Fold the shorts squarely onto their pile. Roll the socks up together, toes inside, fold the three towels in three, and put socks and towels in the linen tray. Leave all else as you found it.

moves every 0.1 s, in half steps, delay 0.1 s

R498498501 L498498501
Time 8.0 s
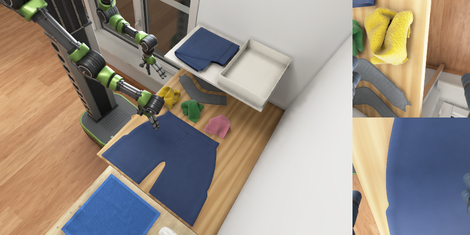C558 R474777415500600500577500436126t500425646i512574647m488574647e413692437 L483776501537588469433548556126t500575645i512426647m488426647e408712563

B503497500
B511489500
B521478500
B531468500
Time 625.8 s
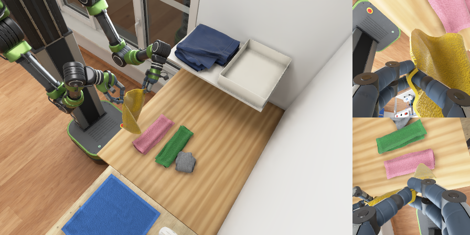C558 R449709401535593492427522435000t500496644i512504647m488501645e378735416 L474739441462591483515488402000t500506646i512495646m488494647e434742505

R505530488509530520500 L527474512515486473500
R503530489511530519500 L524474510515486473500t500468479
R503532489511530519500 L522474506511486475500
R503534489508530518500 L519476505511484478500
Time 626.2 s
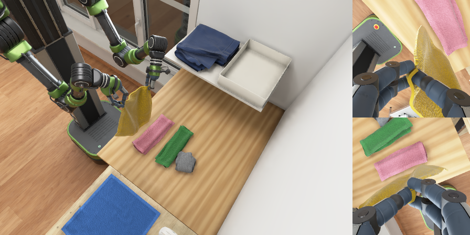C558 R450715399522597492415516450000t500496644i512504647m488501645e379734417 L479735443478597489521494403000t500506646i512495646m488494647e436741502

R505538488508530518500 L518476504511484478500
R505538488508530518500 L519476501511484478500
R505540488509530520500 L518476499509484479500
R503540489511528519500 L516478496509484479500
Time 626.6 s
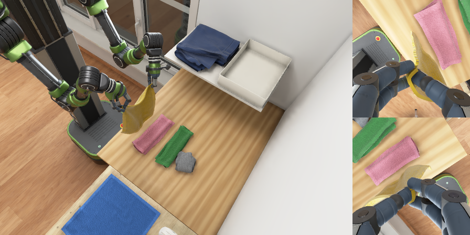C558 R451721397510599494406508467000t500496644i512504647m488501645e380734418 L483732443491599494530497405000t500506646i512495646m488494647e437740499

R502536492509524516500 L511480496508486482500
R502530495507520512500 L507484496506488485500
R501518497 L503490498
R499508498 L502494499502496495500
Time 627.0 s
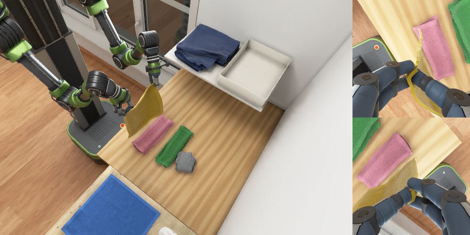C558 R452727395500600499402500480000t500496644i512504647m488501645e380734418 L486729443501600498537497407000t500506646i512495646m488494647e436739497

hold
L498498501
hold
hold
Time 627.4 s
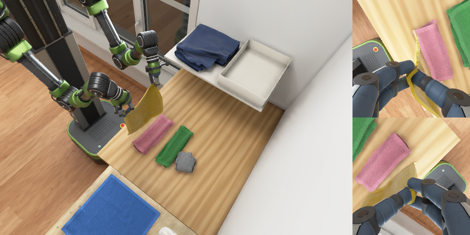C558 R452728395500600499402499481000t500496644i512504647m488501645e380734418 L486728443502600498538497408000t500506646i512495646m488494647e436739496

hold
hold
hold
hold
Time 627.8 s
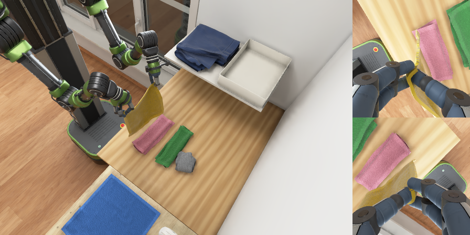C558 R452728395500600499402499481000t500496644i512504647m488501645e380734418 L486728443502600498538497408000t500506646i512495646m488494647e436739496

hold
hold
hold
hold
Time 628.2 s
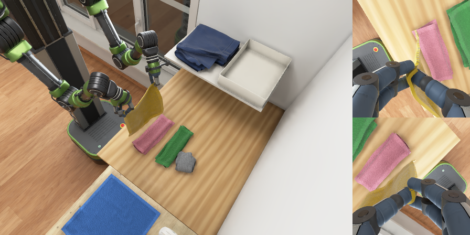C558 R452728395500600499402499481000t500496644i512504647m488501645e380734418 L486728443502600498538497408000t500506646i512495646m488494647e436739496

hold
hold
hold
hold
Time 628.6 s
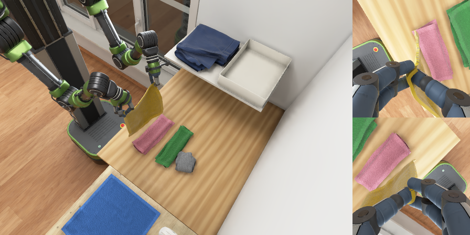C558 R452728395500600499402499481000t500496644i512504647m488501645e380734418 L486728443502600498538497408000t500506646i512495646m488494647e436739496

hold
hold
hold
hold
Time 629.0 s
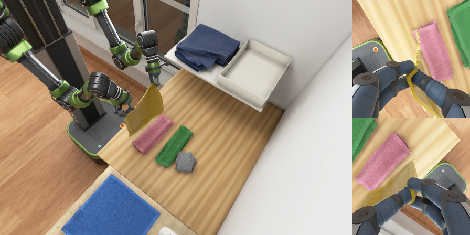C558 R452728395500600499402499481000t500496644i512504647m488501645e380734418 L486728443502600498538497408000t500506646i512495646m488494647e436739496

hold
hold
hold
hold
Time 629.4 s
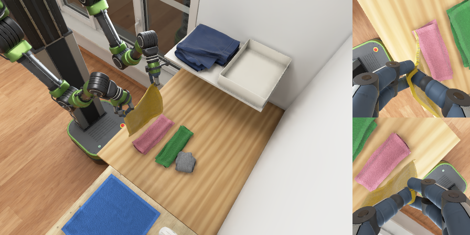C558 R452728395500600499402499481000t500496644i512504647m488501645e380734418 L486728443502600498538497408000t500506646i512495646m488494647e436739496

hold
hold
hold
hold
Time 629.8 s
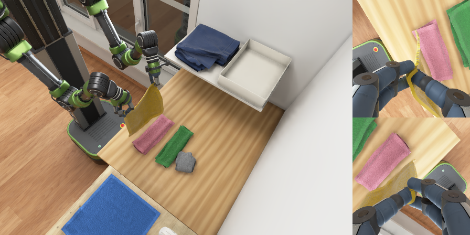C558 R452728395500600499402499481000t500496644i512504647m488501645e380734418 L486728443502600498538497408000t500506646i512495646m488494647e436739496

hold
R498500501 L497500502501500497500
R497502499 L497502502503498496500
R496504500 L495504503503498494500
R496506500 L496504505506496490500
R496506500 L496506505507496487500
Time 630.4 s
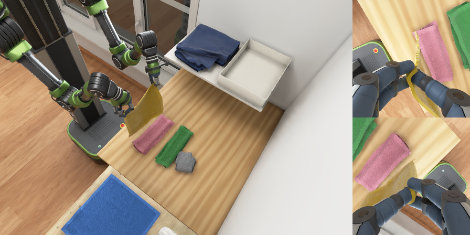C558 R452729395500600499402499481000t500496644i512504647m488501645e380735418 L486729443505600500539498408000t500506646i512495646m488494647e435740497

R497506499 L496506505507496487500
R496506497 L496508505507496487500
R496506497 L496508505507494487500
R497506499 L496508505507494487500
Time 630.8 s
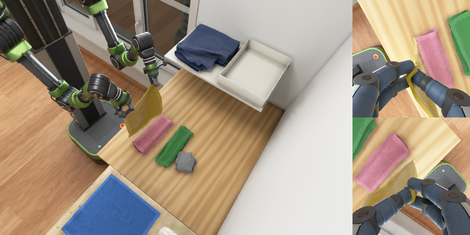C558 R451730395500600499402499481000t500496644i512504647m488501645e379735418 L486730444512599504541499409000t500506646i512495646m488494647e431741497

R496506500 L496506505507496487500
R496506500 L496506505506496490500
L496504505505498493500
R498502501 L497502502503498496500
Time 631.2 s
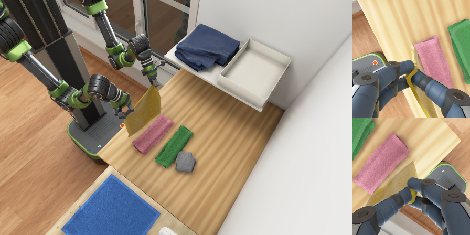C558 R451731394500600499402499481000t500496644i512504647m488501645e378736418 L485732444518598508543499410000t500506646i512495646m488494647e429742498

hold
R498500501
hold
hold
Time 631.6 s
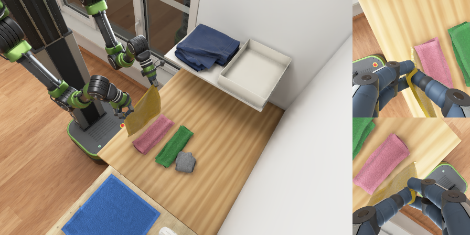C558 R451731394500600499402499481000t500496644i512504647m488501645e378736418 L485732444519598509544499410000t500506646i512495646m488494647e428742498

hold
hold
hold
hold
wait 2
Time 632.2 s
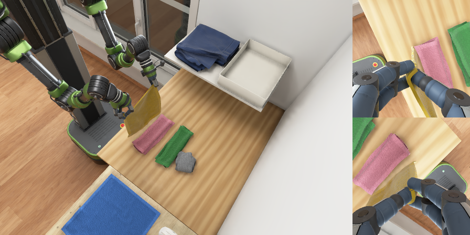C558 R451731394500600499402499481000t500496644i512504647m488501645e378736418 L485732444519598509544499410000t500506646i512495646m488494647e428742498

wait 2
R503502498 L497502502
R508506493 L497504502
R515514489 L497512504
R518520488 L497518504
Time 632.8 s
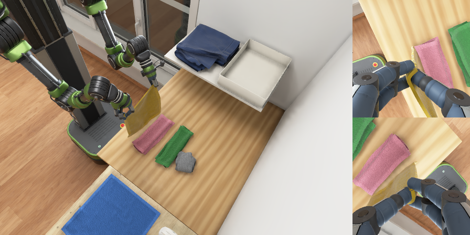C558 R453733393500600499402499481000t500496644i512504647m488501645e378735418 L485733444519598509544499410000t500506646i512495646m488494647e428742498

R516526488 L497524504
R511532491 L497530502
R504536495 L495534503
R499538498 L495538503
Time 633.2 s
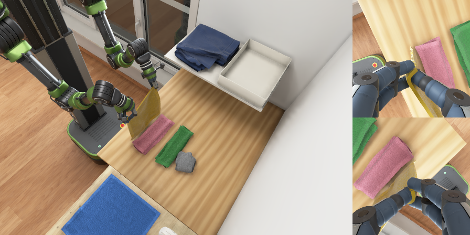C558 R455738392499600499402499481000t500496644i512504647m488501645e377736418 L485738445519598509544500410000t500506646i512495646m488494647e425744501

R495538503 L493538504
R490536506 L491536508
R484532512 L487532510
R478528517 L483528514
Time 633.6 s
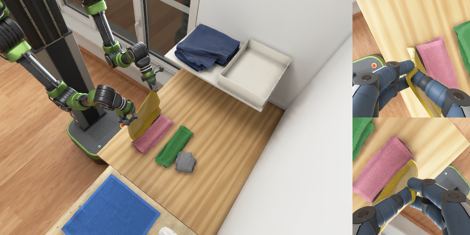C558 R454744392499600499402499481000t500496644i512504647m488501645e373738420 L484744446519598509544500410000t500506646i512495646m488494647e421746505

R472522520 L481522515499500498500
R469522522 L479520516
R469520522 L477520515
R469520522 L477520515
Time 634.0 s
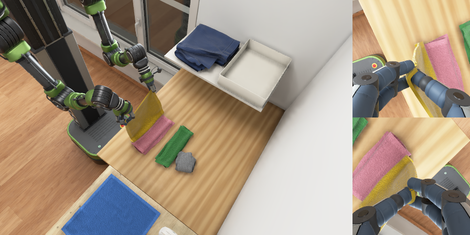C558 R450748396500600499402500481000t500496644i512504647m488501645e368741423 L481748448520598508544499410000t500506646i512495646m488494647e417747510

R471520521 L478522517
R471522521 L479522516
R471522521501500502500 L479522516
R471522521 L478522517
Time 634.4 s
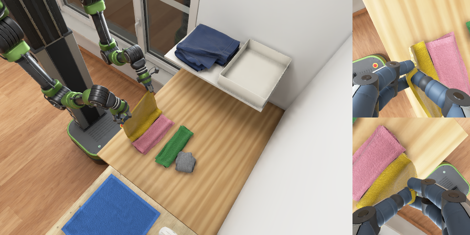C558 R445752399500600499402499481000t500496644i512504647m488501645e362744426 L477752450520598508544499410000t500506646i512495646m488494647e413748514

R471522521 L476520518
R471520521 L476520518
R472520523 L476522518
R470522524 L478522517
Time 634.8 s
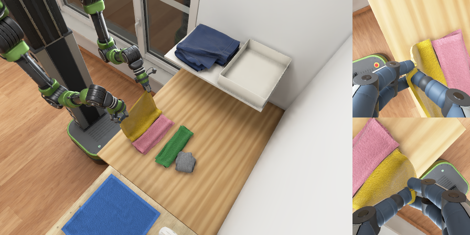C558 R440756402499600499402499481000t500496644i512504647m488501645e357746429 L474756453520598508544499410000t500506646i512495646m488494647e408749519

R471522521 L476522518
R471522521 L476522518
R471522521 L476522518
R471522521 L476522518
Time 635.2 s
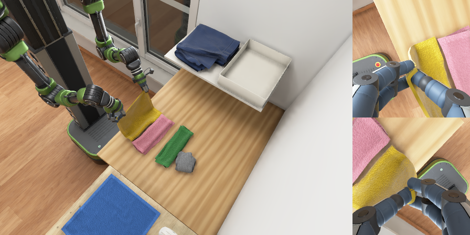C558 R435759406499600499402499481000t500496644i512504647m488501645e350748432 L470760456520598508544499410000t500506646i512495646m488494647e404749525

R471522521 L476522518
R471522521 L476522518
R471522521 L476522518
R471522521 L476522518
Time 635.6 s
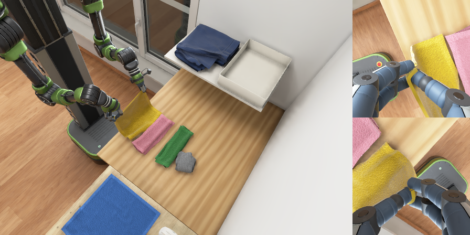C558 R431763409499600499402499481000t500496644i512504647m488501645e344749435 L466764459520598508544499410000t500506646i512495646m488494647e400749530

R476518518 L478518514
R480514513 L482514512
R489508509 L489508509
hold
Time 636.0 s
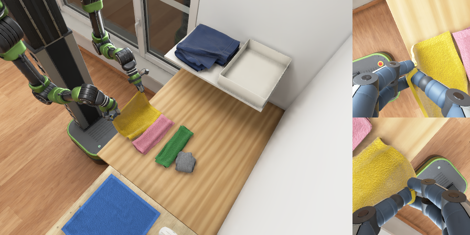C558 R427766412499600499402499481000t500496644i512504647m488501645e339749437 L463766461520598508544499410000t500506646i512495646m488494647e397748534

hold
R498500501 L498500501
hold
hold
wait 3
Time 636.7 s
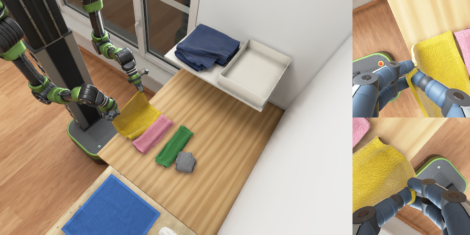C558 R427766412499600499402499481000t500496644i512504647m488501645e339749437 L463767461520598508544499410000t500506646i512495646m488494647e397748534

R503492498 L505492497
R511486491 L511486491
R521476484 L519476485
R528470480 L524470482
R532466475 L528464477
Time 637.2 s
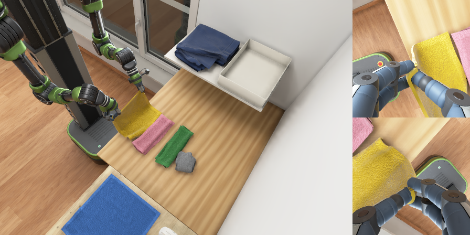C558 R430764410499600499402499481000t500496644i512504647m488501645e343749435 L465764459520598508544499410000t500506646i512495646m488494647e400749530

R534464474 L530462476
R534462474 L530462476
R534462474 L529462479
R532460475 L529462479
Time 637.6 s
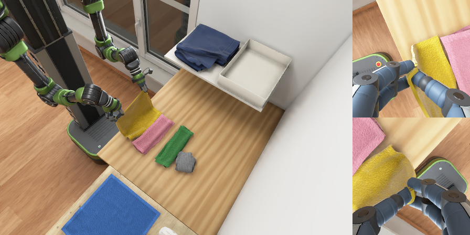C558 R436758406499600499402499481000t500496644i512504647m488501645e352747431 L470758455519598508544499410000t500506646i512495646m488494647e406749522

R534462474 L531462478
R535462476 L530462476
R535462476 L528462477
R534462474 L528462477
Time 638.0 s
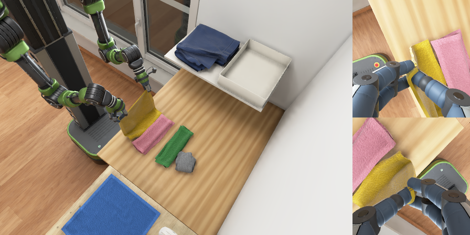C558 R442752401499600499402499481000t500496644i512504647m488501645e361744427 L476752451519598508544499410000t500506646i512495646m488494647e413748515

R532462475 L528462480
R534462474 L528462480
R534462474 L528462480
R534462474 L526462481
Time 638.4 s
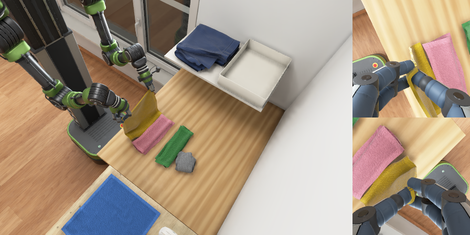C558 R448746397499600499402499481000t500496644i512504647m488501645e369741423 L481746448519598508544499410000t500506646i512495646m488494647e419747508

R534462474 L524462482
R534462474 L522462483
R534462474 L521462484
R534466474 L522466483
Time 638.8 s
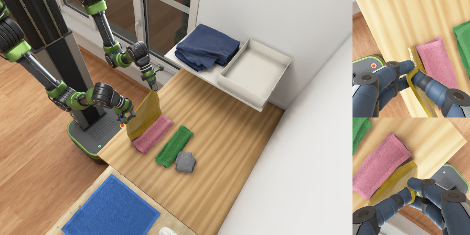C558 R454740393499600499402499481000t500496644i512504647m488501645e377736419 L485740444519598508544499410000t500506646i512495646m488494647e425744502

R537472472 L522470483
R541480470 L523478480
R541484470 L522484478
R536490475 L519490480
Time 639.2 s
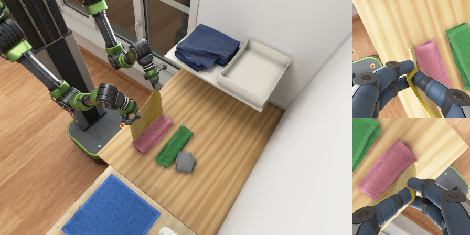C558 R461736388499600499402499481000t500496644i512504647m488501645e383732415 L490736441519598509544499410000t500506646i512495646m488494647e430742497

R528494480 L515494485
R516496488 L507496492
hold
hold
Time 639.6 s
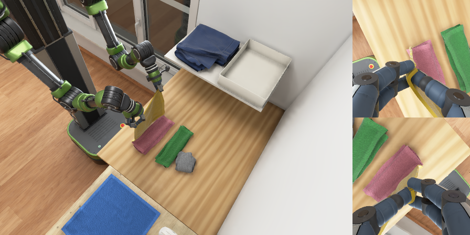C558 R466735385499600499402499481000t500496644i512504647m488501645e386729413 L492735439519598509544499410000t500506646i512495646m488494647e431740495

hold
hold
hold
hold
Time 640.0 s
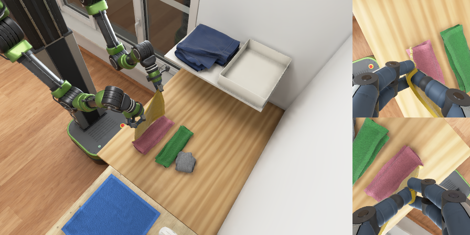C558 R466735384499600499402499481000t500496644i512504647m488501645e386729413 L492735439520598508544499410000t500506646i512495646m488494647e431740495

hold
L498498501
hold
hold
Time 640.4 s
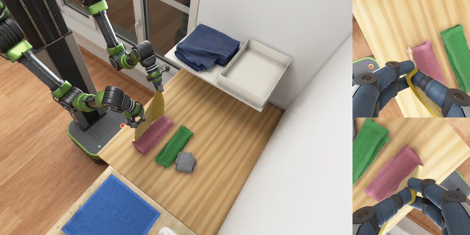C558 R466735384499600499402499481000t500496644i512504647m488501645e386729413 L492735439520598508544499410000t500506646i512495646m488494647e431740495

hold
hold
R497494502 L498494501
R495490503 L498490501
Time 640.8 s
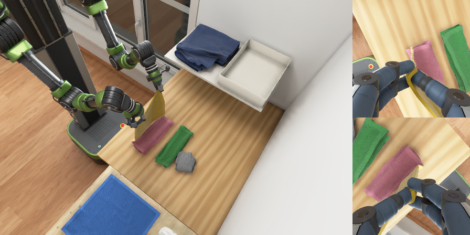C558 R466735385499600499402499481000t500496644i512504647m488501645e386729413 L492735439520598508544499410000t500506646i512495646m488494647e431740495

R495482503 L498482501
R495478503 L500478500
R495474503 L503476498
R498476501 L507478496
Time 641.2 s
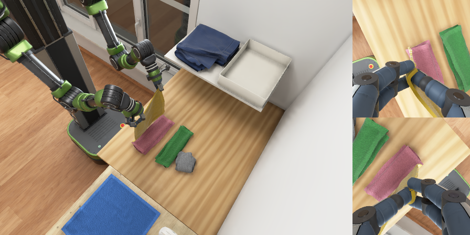C558 R465732385499600499402499481000t500496644i512504647m488501645e387728413 L493732438520598508544499410000t500506646i512495646m488494647e433739493

R505484497 L514484492
R511492491 L516490488
R514496488 L520496487
R517498486 L521498484
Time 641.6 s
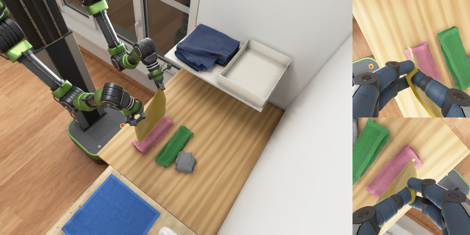C558 R466730384499600499402499481000t500496644i512504647m488501645e388727412 L495730437519598509544499410000t500506646i512495646m488494647e436737491

R517498486 L521498484
R519498485 L519498485
R517498486 L519498485
R517498486 L519498485
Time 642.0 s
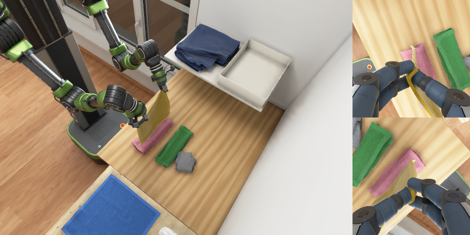C558 R470730381499600499402499481000t500496644i512504647m488501645e391724410 L499730434519598509544499410000t500506646i512495646m488494647e438736489

R515498487 L515498487
R513498490 L513498490
R506498494
hold
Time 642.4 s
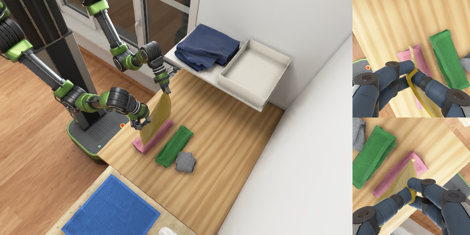C558 R473730379499600499402499481000t500496644i512504647m488501645e392722409 L502730432519598509544499410000t500506646i512495646m488494647e439735488

hold
hold
hold
hold
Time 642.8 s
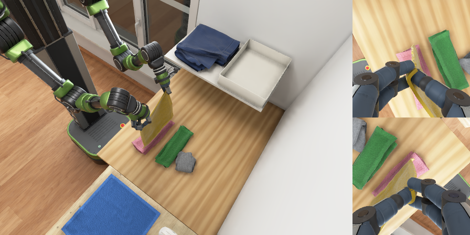C558 R473730379499600499402499481000t500496644i512504647m488501645e392722409 L502730432520598508544499410000t500506646i512495646m488494647e439735488

hold
hold
hold
hold
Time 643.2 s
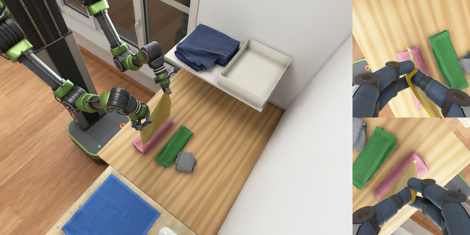C558 R473730379499600499402499481000t500496644i512504647m488501645e392722409 L502730432520598508544499410000t500506646i512495646m488494647e439735488

hold
hold
hold
hold
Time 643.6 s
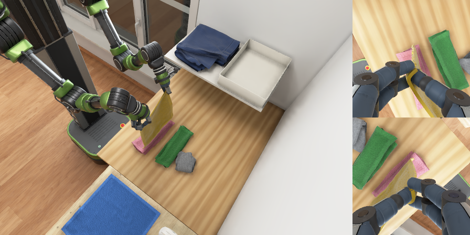C558 R473730379499600499402499481000t500496644i512504647m488501645e392722409 L502730432520598508544499410000t500506646i512495646m488494647e439735488

R498504501 L498504501
R497510502 L497510502
R493518504 L496518505
R491524508 L494522506
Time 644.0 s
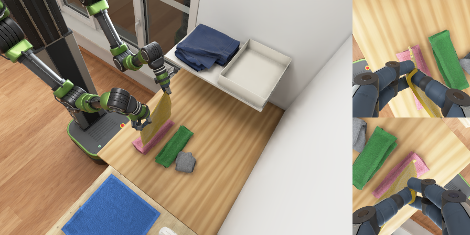C558 R473731379499600499402499481000t500496644i512504647m488501645e392723409 L502731432519598508544499410000t500506646i512495646m488494647e439735489

R487526510 L491524509
R482524512 L488522511
R478518514 L483518514
R476514518 L481512515
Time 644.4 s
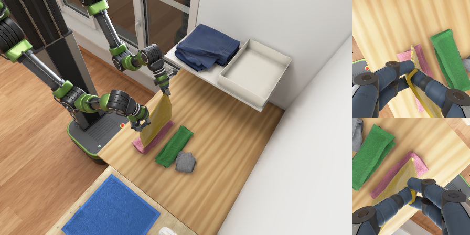C558 R471735380499600499402499481000t500496644i512504647m488501645e388726411 L501735433520598508544499410000t500506646i512495646m488494647e436737491

R474510519 L478510517
R472508520 L478508517
R472508520 L478506517
R472506520 L478506517
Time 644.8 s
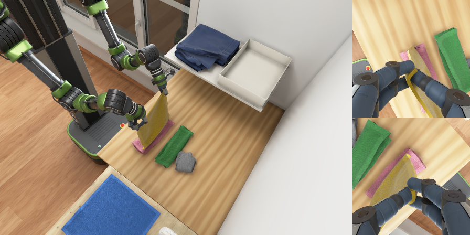C558 R467737383499600499402499481000t500496644i512504647m488501645e385730413 L498737436520598508544499410000t500506646i512495646m488494647e433740494

R471506521 L478504517
R471502521 L477504515
R471502521 L477504515
R472502520 L477502515
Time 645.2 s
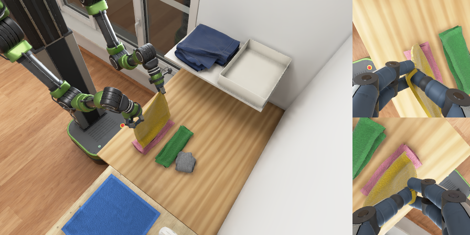C558 R462738387499600499402499481000t500496644i512504647m488501645e382733416 L494738438520598508544499410000t500506646i512495646m488494647e430741497

R472502520 L478502517
R472502520 L478502517
R472502520 L476502518
R472502520 L476502518
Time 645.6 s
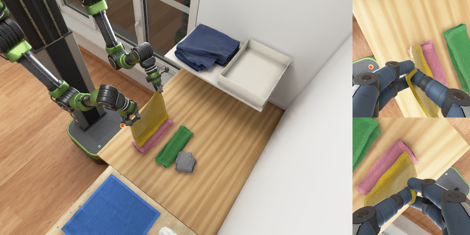C558 R457739390499600499402499481000t500496644i512504647m488501645e378735418 L490739441520598508544499410000t500506646i512495646m488494647e428743499

R476500518 L478500514
R480500513 L484498512
R487498510
hold
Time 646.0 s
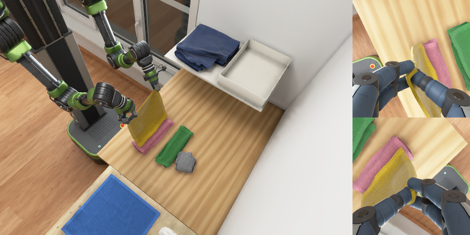C558 R454739392499600499402499481000t500496644i512504647m488501645e376737419 L487739443520598508544499410000t500506646i512495646m488494647e426744501

hold
hold
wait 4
L497500502
R493500504 L494500506
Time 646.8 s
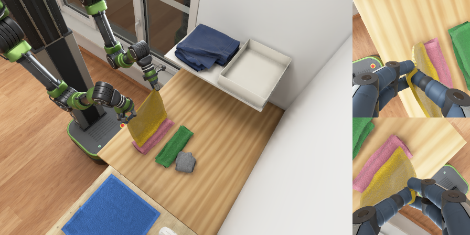C558 R454739393499600499402499481000t500496644i512504647m488501645e376737419 L487739443520598508544499410000t500506646i512495646m488494647e426744501

R487500510 L489500509
R478502514 L482500512
R472502520 L476502518
R469506522 L472504520
